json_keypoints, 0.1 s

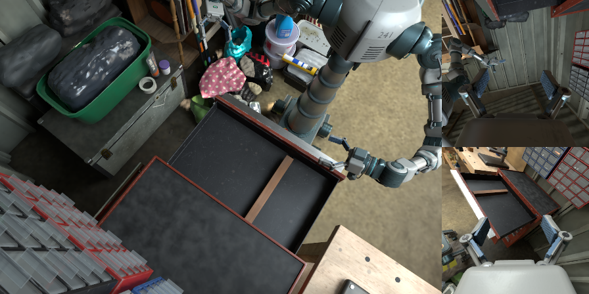R 289 -425 1191, 75 61 -26, 65 -62 44, 96. L 442 86 1123, 2 -98 -20, 97 -2 22, 96. Base. Camera 908 -57 2055, -30 -16 -94, -50 87 1
{"right": {"points": [198.5, -498.2, 1221.7, 250.8, -389.2, 1165.6, 326.4, -461.1, 1216.3]}, "left": {"points": [439.2, 203.3, 1147.0, 498.6, 84.6, 1135.6, 385.5, 87.2, 1109.8]}, "base": [0.0, 0.0, 0.000]}

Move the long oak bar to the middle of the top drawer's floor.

{"right": {"points": [205.6, -508.1, 1216.3, 257.4, -398.5, 1160.8, 333.4, -470.8, 1210.4]}, "left": {"points": [445.8, 193.9, 1146.3, 504.9, 75.1, 1133.5, 391.6, 78.1, 1108.4]}, "base": [23.3, -22.5, -0.067]}
